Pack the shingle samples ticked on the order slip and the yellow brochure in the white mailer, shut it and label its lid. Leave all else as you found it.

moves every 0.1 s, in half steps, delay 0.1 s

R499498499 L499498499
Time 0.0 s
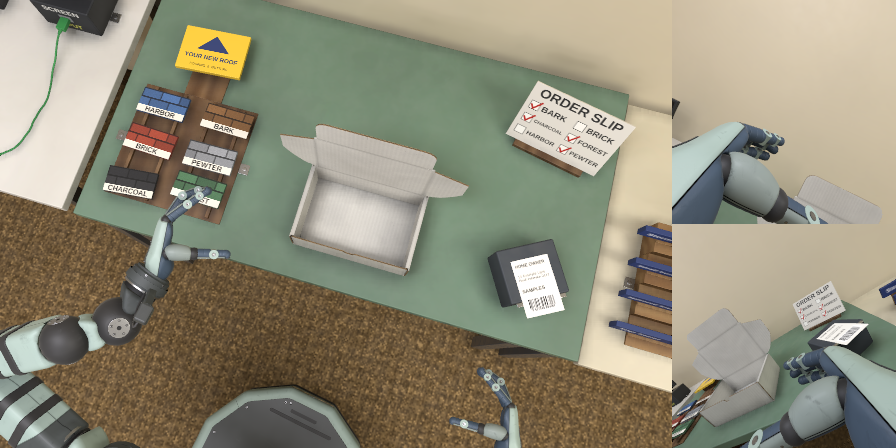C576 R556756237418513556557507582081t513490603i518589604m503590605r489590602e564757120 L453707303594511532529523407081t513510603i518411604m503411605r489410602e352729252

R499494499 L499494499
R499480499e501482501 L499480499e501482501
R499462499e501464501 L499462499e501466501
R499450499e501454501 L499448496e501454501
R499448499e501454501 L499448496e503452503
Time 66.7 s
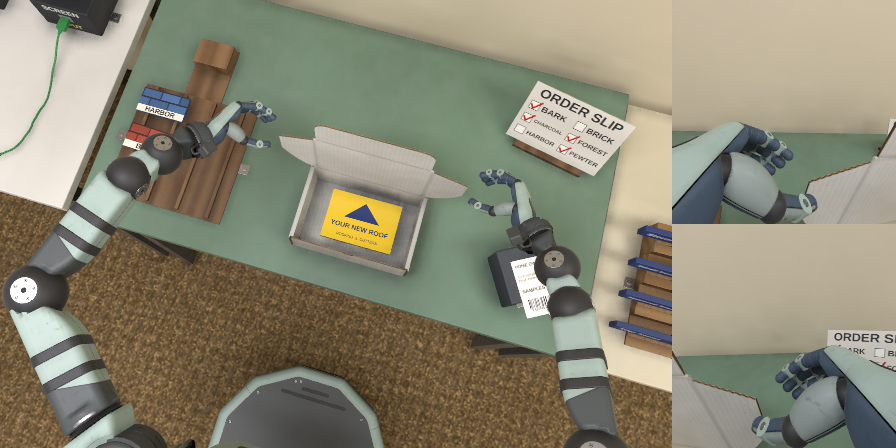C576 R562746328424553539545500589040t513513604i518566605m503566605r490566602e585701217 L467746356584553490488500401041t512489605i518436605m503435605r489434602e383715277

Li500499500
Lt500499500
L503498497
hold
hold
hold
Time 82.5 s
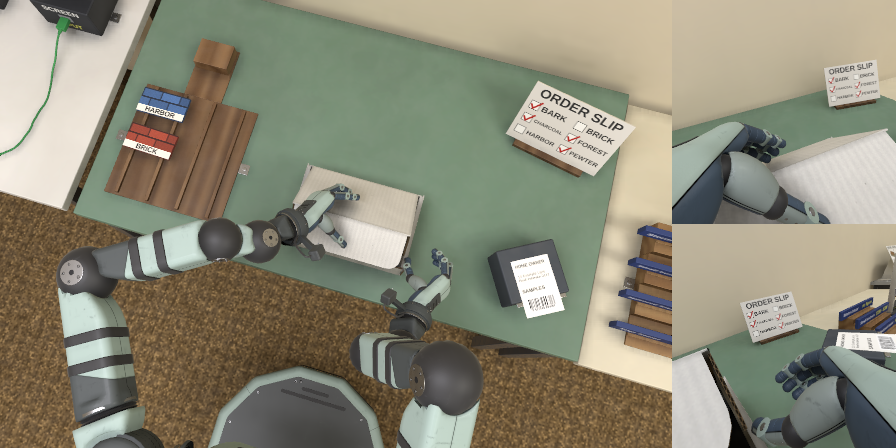C576 R540768299479554581597500526041t512512604i518566605m503566605r489566602e536683244 L504756315563576485476502403080t513507604i517415605m503414605r490415602e400721285

R527484527493470493500e573460441 L500506497
R515484535492466491500e559476452 L499510493503500500500t498495501
R511486542492462491500e544490465 L499512493507500499500
R509484543490462493500 L499510493509500498500
R508484544490460493500 L498510491509498498500
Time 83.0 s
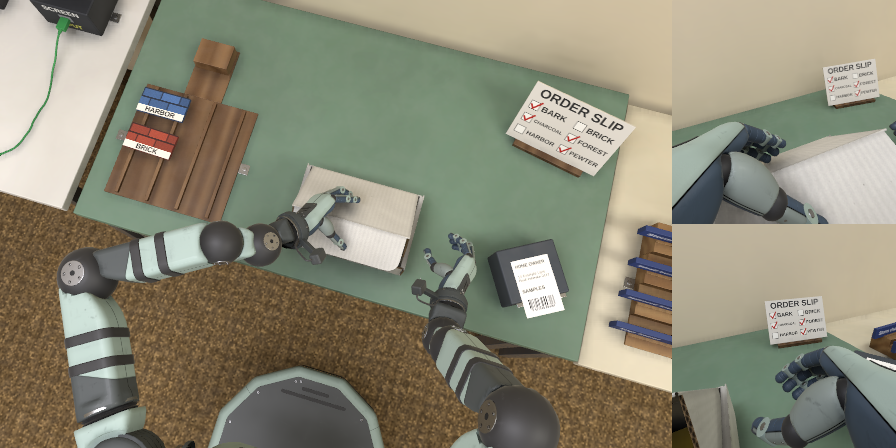C576 R548765306463561570586495550041t513512604i518566605m503566605r489566602e553675231 L504757314564576487475504403080t512507604i517415605m503414605r490415602e399722285

R505482547492462491500 L498510491509498498500
R498484551492462491500 L498512491510500499500
R489480559492464491500 L498512491510500499500
R476478568491464490500 L497510494509500498500t500497501
R463482575491464490500 L499508496509500498500
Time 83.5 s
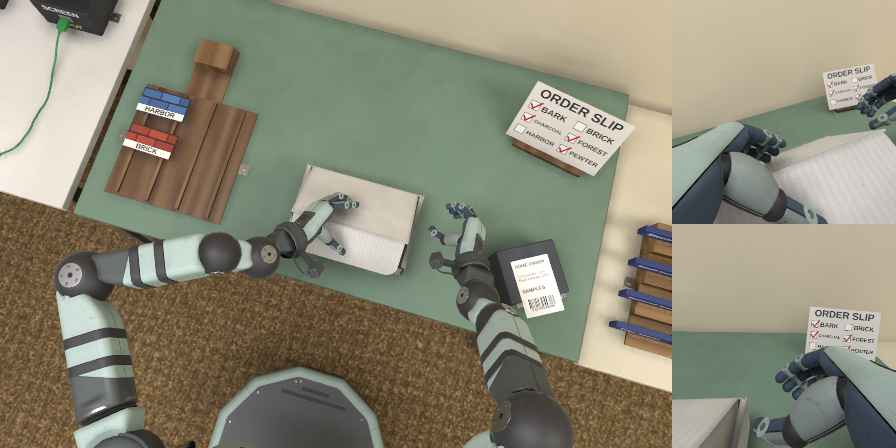C576 R548761319448570549564494576041t513512604i518566605m503566605r489566602e556676231 L503760312565576492476511404079t512506604i517415605m503414605r490415602e397725284

R451492583492464491500
R447508587492466491500
R448528588492466491500
R451544580493470493500 L500502500t500497500
R456552567495474494500
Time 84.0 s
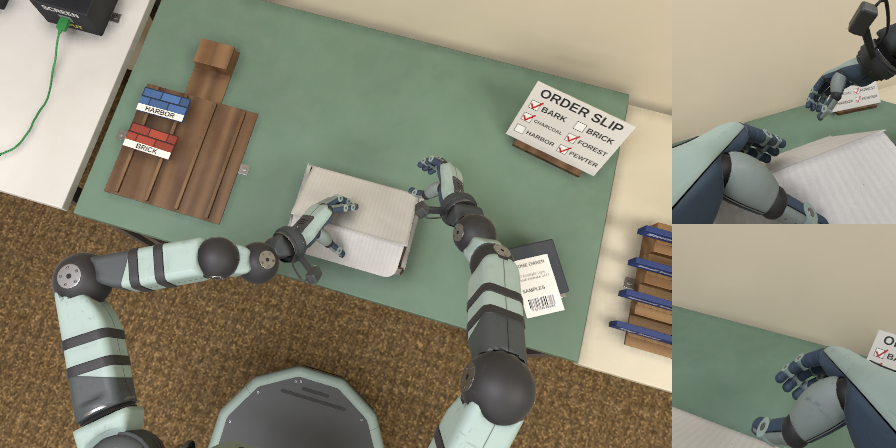C576 R535762340442578525536497593041t513512604i518566605m503566605r489566602e549690244 L503760311566575495476515404079t512506604i517415605m503414605r490415602e396726283

R461550555496478493500
R463554537497484494500 Lt499497501
R464558517
R469554499500498500500
R478540485
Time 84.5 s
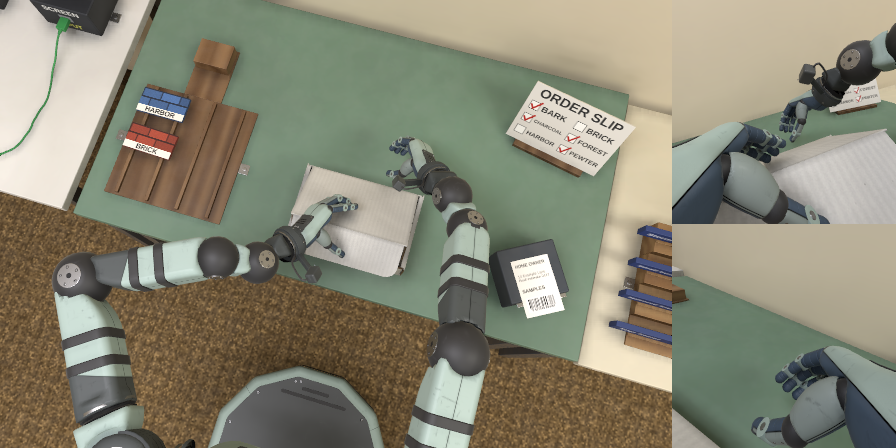C576 R524777352443581511519500598041t513512604i518566605m503566605r489566602e543717254 L503761311566575495476515404080t513508604i517415605m503414605r490415602e396726283

R489522485
R496508490 Lt498496500
hold
hold
hold
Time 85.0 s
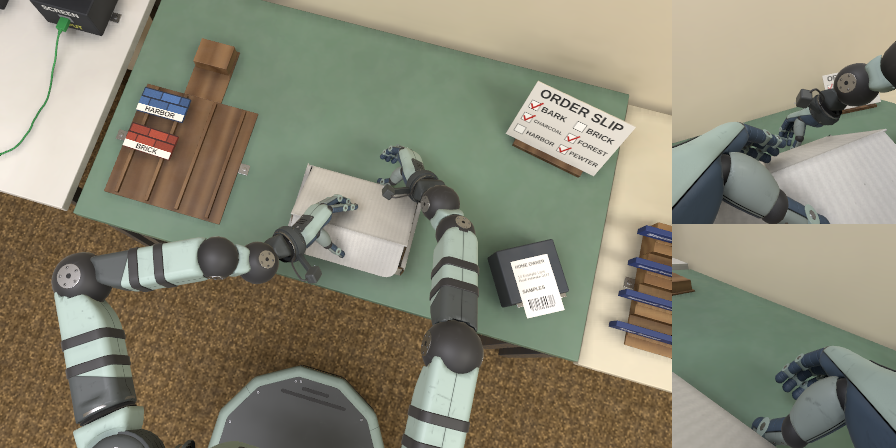C576 R521783350442581511519500598041t513512604i518566605m503566605r489566602e542718254 L503761311566575495476515404080t513507604i517415605m503414605r490415602e396726283

Lt498496501
hold
R500496497
Lt498495501
Lt498494500
hold
Lt498495500
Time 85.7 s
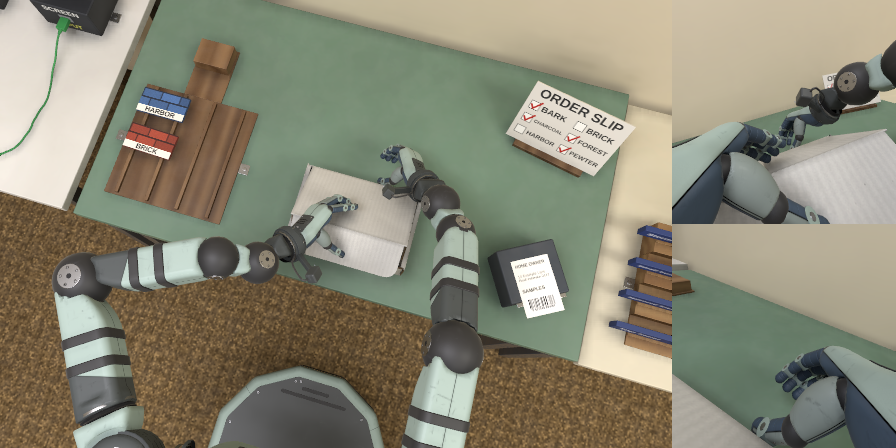C576 R521783350442581511519500598041t513512604i518566605m503566605r489566602e542718254 L503761311566575495476515404080t513507604i517415605m503414605r490415602e396726283

hold
L501500501
L504506510507500499500
L508512520513500496500
L506518519514500495500t497498500
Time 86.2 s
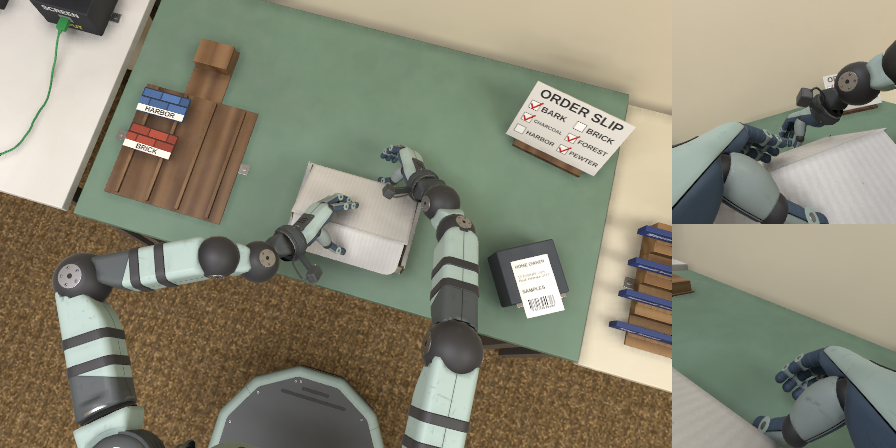C576 R521783351442581511519500598039t512514604i518566605m503566605r489566602e542718254 L503761313566575497476517405078t513505604i517415605m503414605r490415602e396726283

L505518514514498495500
L505516512511498498500
Rt501498500 L504516513509498498500
L505516514504500499500
Rt501497500 L505514514
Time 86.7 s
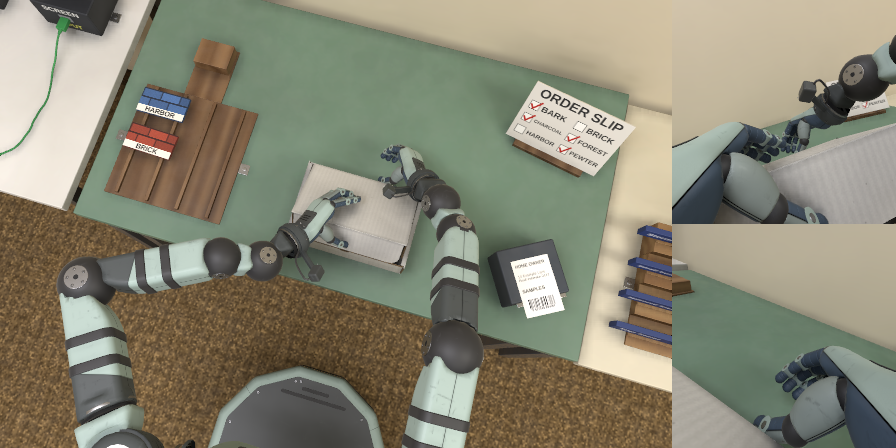C576 R521782351442581511519500598039t512514604i518566605m503566605r489566602e542718254 L505765316568573503477525406078t513505604i517415605m503414605r490415602e395731283

L505512514500500500500
L504512510
Rt501496500 L501512501504500499500t497497500
L500512494509500498500e495524494
L498512491510498496500
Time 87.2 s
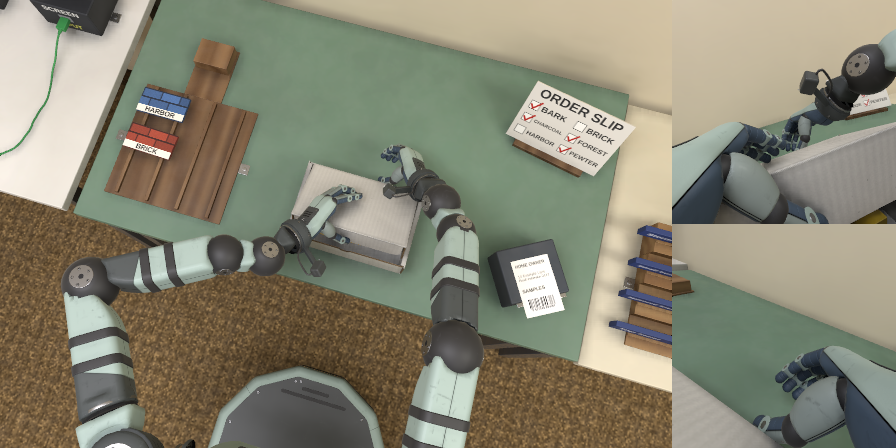C576 R521783351442581511519500598039t513514604i518566605m503566605r489566602e542718254 L505769318568573503476527407078t513505604i517415605m503414605r490415602e396733283

L496512490507498499500
Rt500496500 L498510489
L498508491500500500500
L499508493497500500500t498498500
L497508494496500501500
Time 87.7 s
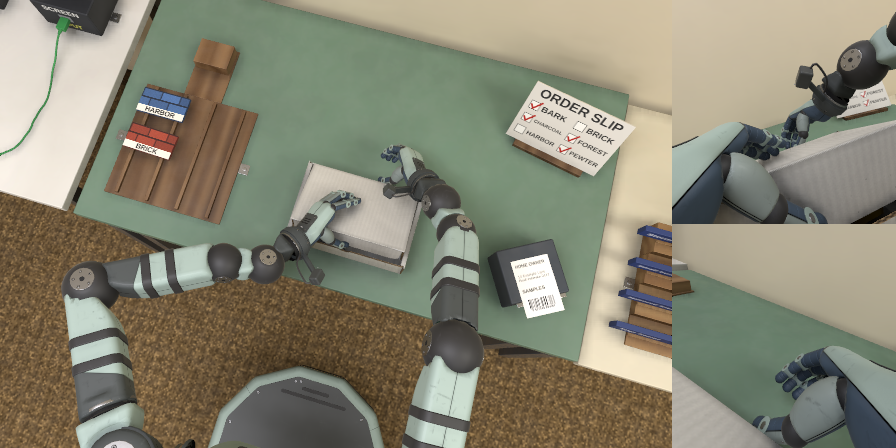C576 R521783351442581511519500598040t513513604i518566605m503566605r489566602e542718254 L505771317569572506477530407077t512504604i517415605m503414605r490411602e394736281

L499512496r499505501
L500516497r498506501
L500518497r498507501
L499516499r497508502
Rt500495501 L499514499t500497500r497509502
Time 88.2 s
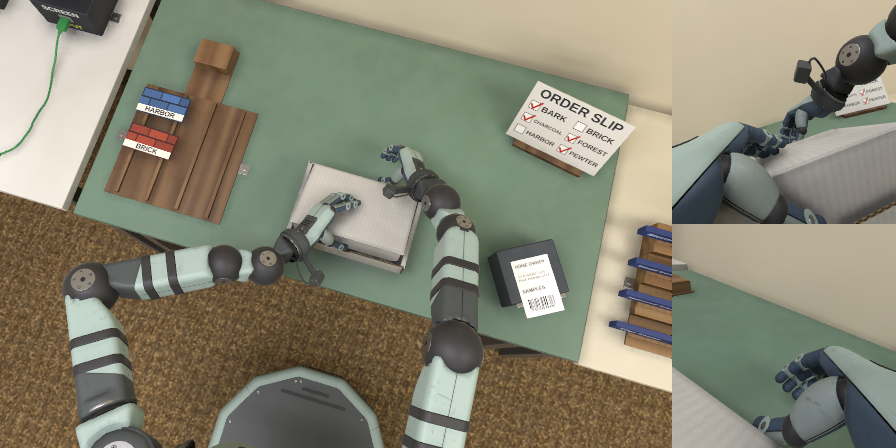C576 R521783351442581511519500598040t512514604i518566605m503566605r489566602e542718254 L505773316569572506477529407079t511505603i517415605m504414605r491410600e394737281

Lm499501500r497510503
Rt501495500 Lt501497501r496511503
Lt501496501m499502500
Lr496512503
Rt501496500 Lt501498501i500503500m500502500r498505502
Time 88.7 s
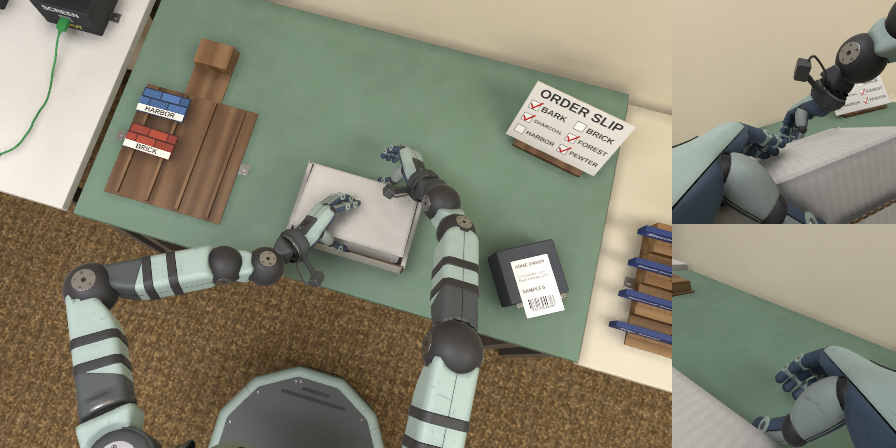C576 R521783351442581511519500598040t512513605i518566605m503566605r489566602e542718254 L505773316569572506477530407081t511508603i517415605m503415605r491411601e394737281

R499496496 L500508497i500503501r499503501
R507480496 L503504494491494508500t500499500i500500501m500501500r499501500
R521462497 L507498493487490515500t500498500i500497499m500499500r499500500
R540444485 L512492492485486522500t500499500r499500500
R555440468t500501500 L512490492485486522500i500497499m499499500r499500501
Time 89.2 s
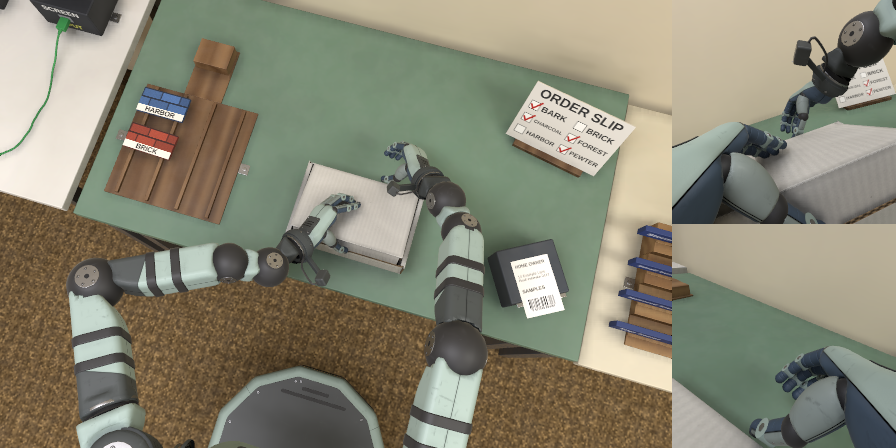C576 R524778351442581511519500598043t513510605i518566605m503566605r489566602e543716254 L505773316564577505479524405081t511509603i517417606m504413605r492409600e397735283

R566438453t499503500 L510488491485486522500t500501499i500495498m499499500r499500501
R571444441503500500500e554430461 L509486489486486521500t500503498i500494498m500498500r500499501e569474516
R572452431507496499500 L505496487492490515500t499506498i500490496m500494499r500496498
R573462425513494496500 L499508487t501507498i500489495m500492497r499495497
R571474421519492494500 L495518488r499497498
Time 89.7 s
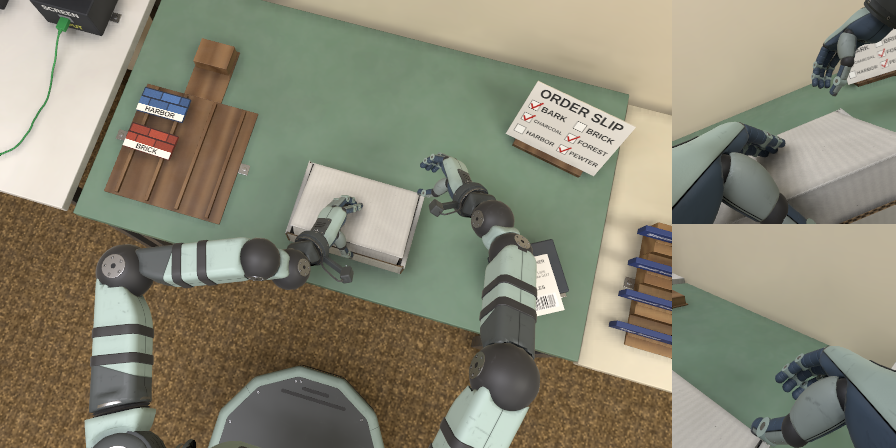C576 R542764337443581513518496598041t512512605i518566605m503566605r489566602e554697245 L507772314550586504487512402081t511513601i517412605m503409604r491405600e412728287

R567486419524488491500 L492522488r498499499
R567496417527486488500 L493526490t501500500i501495497r497502501
R566500415530486489500 L495528491
R565500414533486489500 L495526494r497504502
R566500412533486489500 L496524496i500497498r496505502
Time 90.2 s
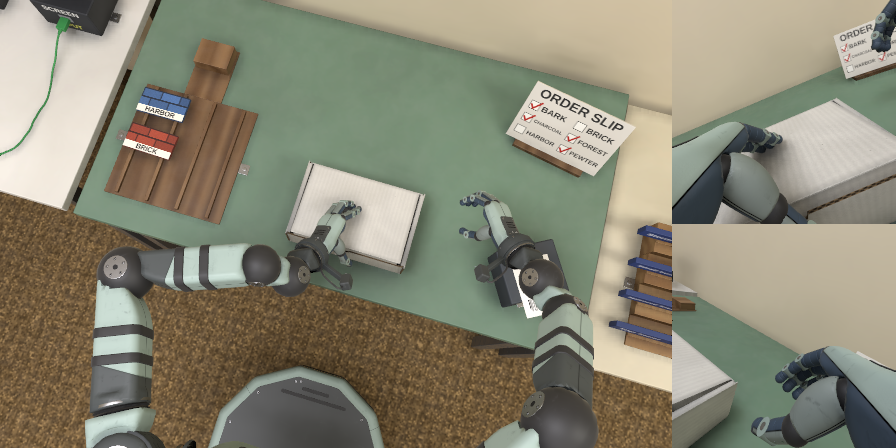C576 R560762316448581528506472596041t512512605i518566605m503566605r489566602e568689231 L506776312550586504486513402081t513516600i518407603m504403601r491400597e411730287

R565500414532486487500 L497516497i500497498m499502501r496506503
R565502414532486487500 L496510498i500497498r496507503
R566502415533486489500 Lr496508503
R566502418532486490500 Lr496508503
R566502415530486489500e554558429 Lr495509504
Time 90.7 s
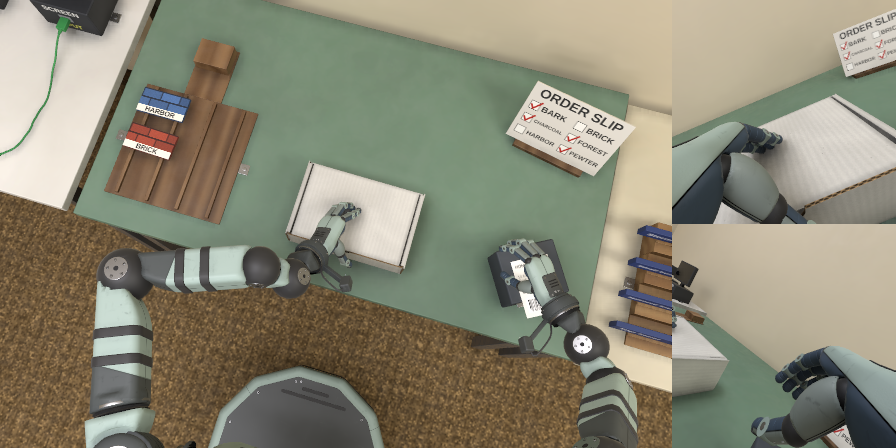C576 R578761295452575545491445583041t512512605i518566605m503566605r489566602e583695215 L506778311550586505487514402081t513516600i518407603m503404602r491401597e411732286

R566502415532486487500e555570412 Lm499502500r495509504
R566500415533486489500e548582399 Lr495510504
R563500421532486490500e534592407 Lm500502500
R551500434524490491500e523580433 Lr496511504
R536498453516494494500 Lm500500501
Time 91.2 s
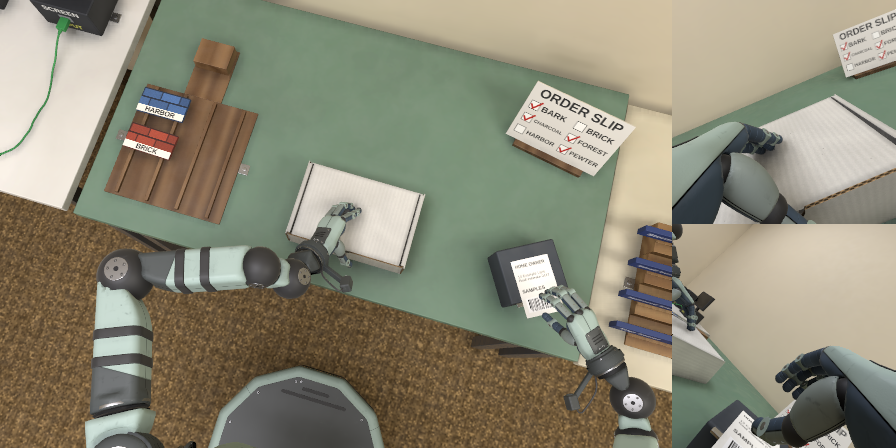C576 R596762274453565560475426562041t512512605i518566605m503566605r489566602e595713192 L506778311550586505487514402081t512516600i518407603m503405602r490401598e410732286

R523496468513496496500 Lm500499500r496512504
R520496471513496496500 Lr496513504
R521498470512496495500
R517496474510494496500 Li500497498r495513504
R512496478507496496500 Li500497498
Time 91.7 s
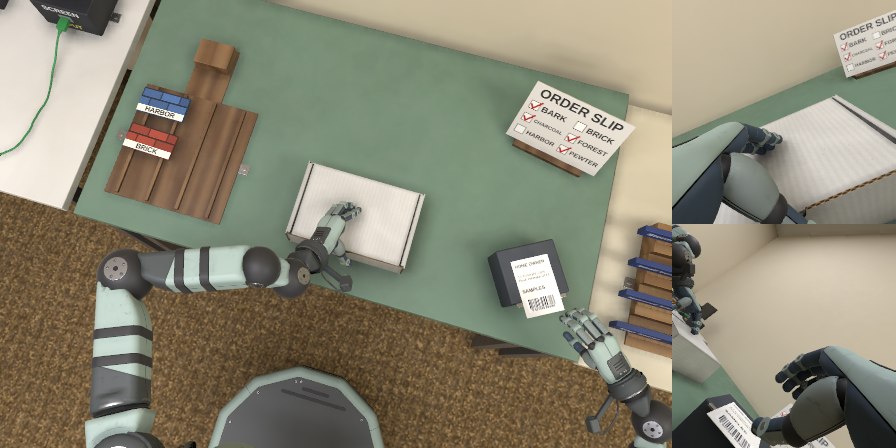C576 R603762266453560565469420552041t512512605i518566605m503566605r489566602e596726187 L506778312550586506487514402081t512516600i518407603m503405602r490402598e410732286

R509494483506496497500 Li500497498r495513504
R508492485509496498500
R509496483506498497500 Lr496514505
hold
hold
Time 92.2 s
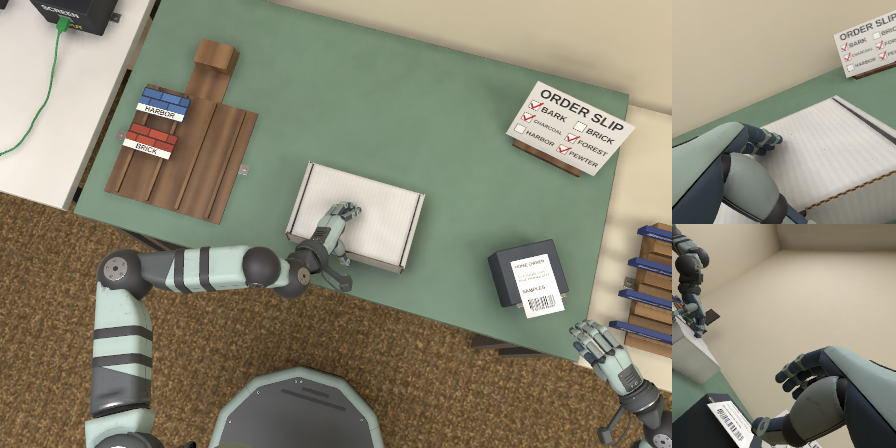C576 R607762261453558567467418547041t512512605i518566605m503566605r489566602e595736184 L506778312550586506487514402081t512516600i517408603m503405602r490403598e410732286

hold
hold
R493518507t500502500i500499500m500498500r500498500e496518501 L496490496i500502501m500501501r497510504
R485542514t500505500i500495500m500495500r500495500e491536508 L493470498494502500500t500496503i500508503m500505503r499508504
R478562520500498500500e486548518 L485456514497512497500t500493504i500511502m500508503r501507502
R476564527t500504499i500498500m500499500r500497500e484550521 L475452531503524497500t500490504i500512501m500510502r502505500
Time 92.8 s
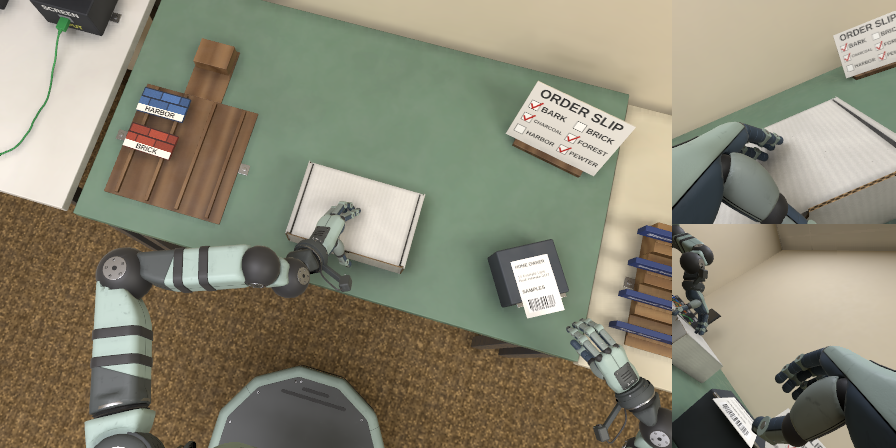C576 R606767263452557567467418547038t512514605i518564605m504564605r489564602e594740184 L506775311550587504486513402081t512516601i517410604m503406603r487411602e410730287

R471548537t501509498i500496499m500498499e489528518 L466464540506532497500t500488503i500511500m500511501r501508500
R470528544t500501500i500499500m500499500e496504517 L463474542507534496500t500489501i500510499m500511500r500509500
R474510543t500504500i500497500m500498500e501494518 L463482545509534495500t500493500i500510500m500511500r500510500
R480504532t500497501i500501501m500500501e501494518 L464482544509534495500t500494499i500510500m500511500r500511500
R489500518t500498500i500501500e500498511 L464484544507536496500t500493499i500511500m500511500r500511500
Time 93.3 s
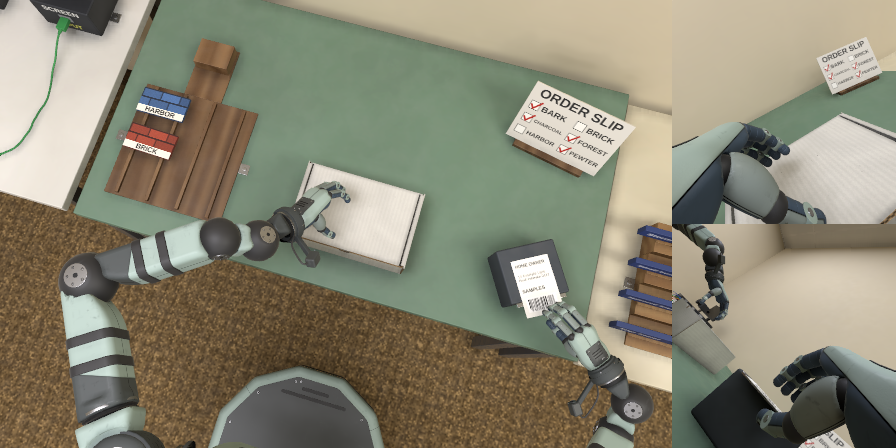C576 R600777271452557567467418546027t513520604i518560605m504560605r489561602e592745189 L499767320551586496464517408064t513501605i517427605m503421605r489421602e396728283

R494498505m500501500e500498506 L464482544507536496500t500491500i500511500m500511500r500511500
Re500500503 L466484540507534496500t500489500i500505500m500511500r500511500
L467484538507532496500t500489500i500505500m500511500r500511500
L473486530506526497500t500488500i500504500m500505500r500505500
L481490520504518496500t500490500m500505500r500504500
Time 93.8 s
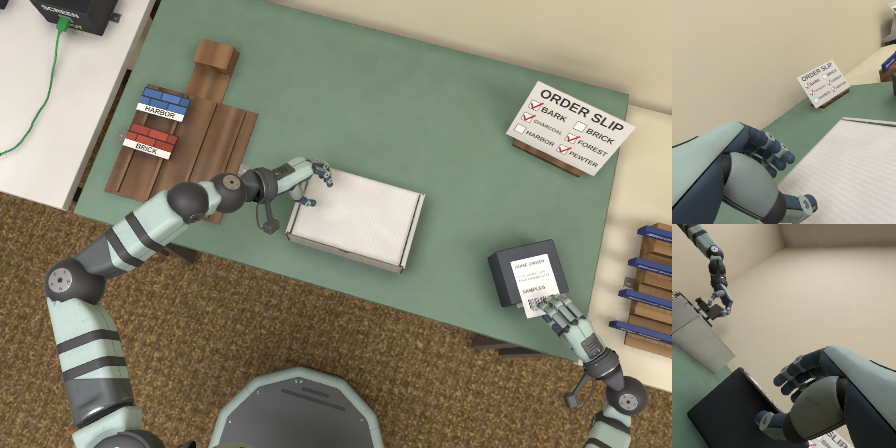C576 R598778275452557567467418546030t513518604i518561605m504561605r489561602e592744190 L491764332551585485439524425037t513489604i517441605m503438605r489438602e392726282

L490496509t500498500i500503500m500501500r500502500
L496498501500502500500i501500500
Lt500499500m500501500
Lt500497500i500501500
Lt501490498i500505499m500503499
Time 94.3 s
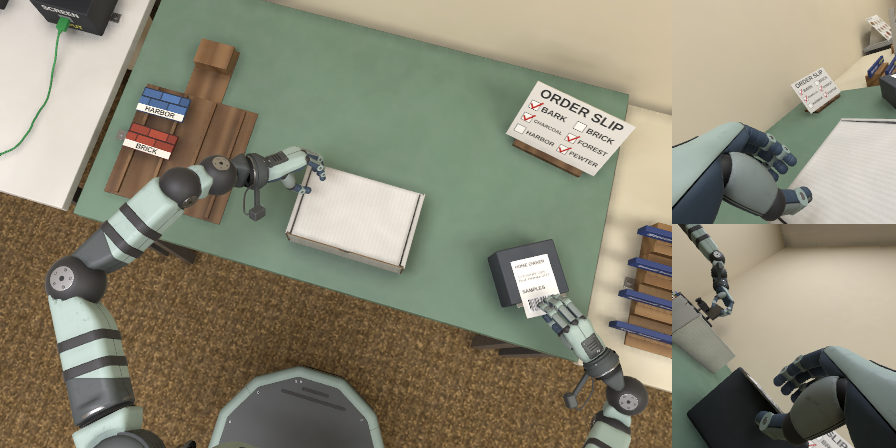C576 R598778275452557567467418546030t513518604i518561605m504561605r489561602e592744190 L488762336551584481431527433025t512481604i518445605m503443605r489443602e393725283

Lt500498500i499500500m500501500
R494498500 L496498498t500497500i500501500m500501500
Lt500502501i500497501m500499501
L496500498i500498500
hold
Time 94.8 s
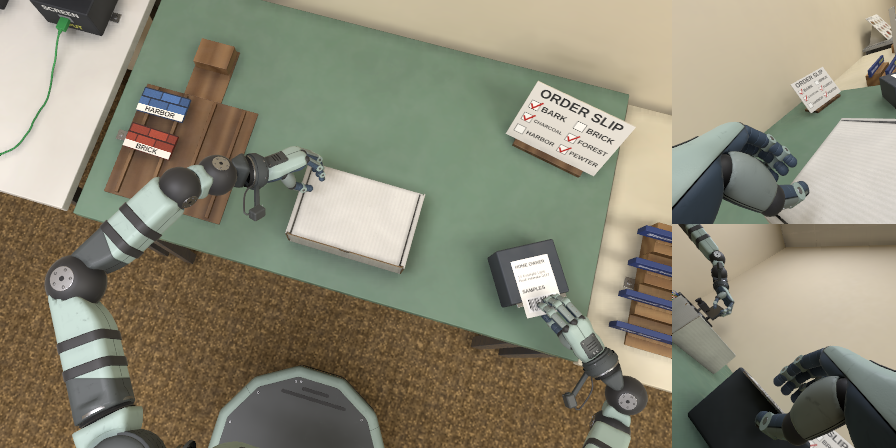C576 R598778275452557567467418546030t513518604i518561605m504561605r489561602e592744190 L488762336551584481431526432018t513476604i518446605m503445605r489444602e393725282

hold
R496498498
Rt500503500i500497500m500496500r500496500
Rt500505500i500496500m500495500r500495500
Ri500496500m500495500r500495500
Rt500504500i500496500m500495500r500495500
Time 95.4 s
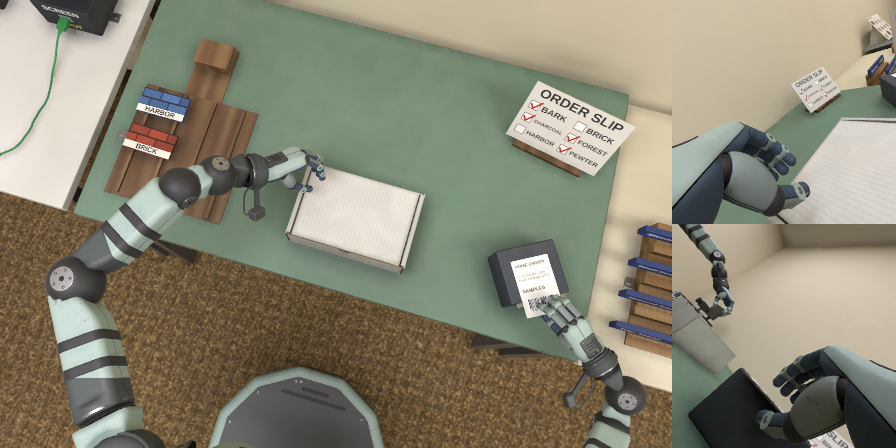C576 R598778275452557567467418546025t513520604i518558605m504558605r489558602e592744190 L488762336551584481431526432020t513476604i517444605m503444606r489444602e393725282

Rt500504500i500496500m500495500r500495500
Ri500496500m500495500r500495500
Rt500503500i500496500m500495500r500494500
Rt500504500i500495500m500495500r500494500
Ri500495500m500494500r500494500
